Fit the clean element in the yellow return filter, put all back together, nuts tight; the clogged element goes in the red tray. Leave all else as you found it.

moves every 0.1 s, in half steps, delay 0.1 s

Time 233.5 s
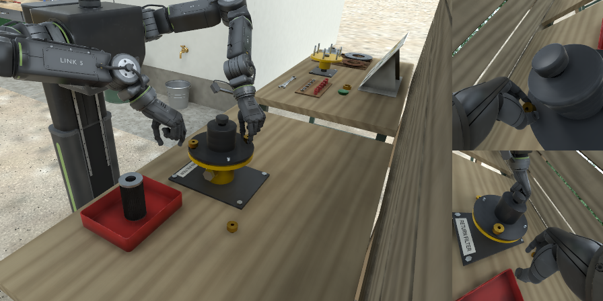C531 R469599422500600500600500502022t512515604i512563605m505536562r492534555l482532550e386535380 L519611452500600500458500591008t515475603i513445605m506462553r491464547l482465543e506536543

hold
hold
hold
hold
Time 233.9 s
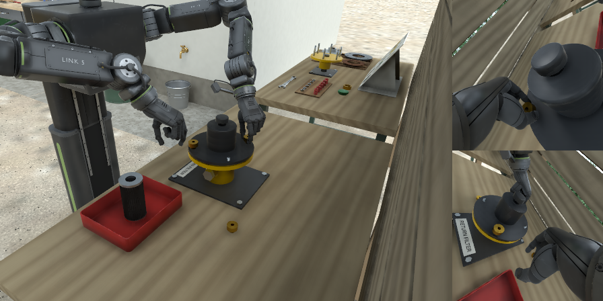C531 R470599422500600500600500502022t512515604i512563605m505536562r492534555l482532550e386535381 L519611452500600500458501591008t516475603i513446605m506462553r491464547l482465543e506536542

hold
L507498508500488500500t497483494i504520492
L508496509500480500500t498493498i501508498
L508496509500480500500t500501500i499500500
L507498508501482502500i499499500
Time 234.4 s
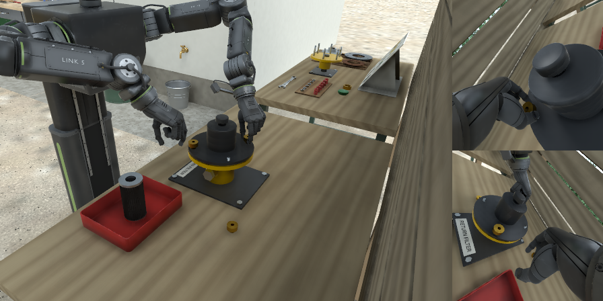C531 R470599422500600500600500502022t512515604i512563605m505536562r492534555l482532550e386535381 L519611452500600499453501588009t516475604i514445605m506462553r491464547l482465543e506536542

L507498508501460502500t499501500i499499500
L504500507501430502500t499501500i500499500e497500466
L501500504502406499500t499503499i500498499e494500447
L498498501500396497500t499503499i500498499
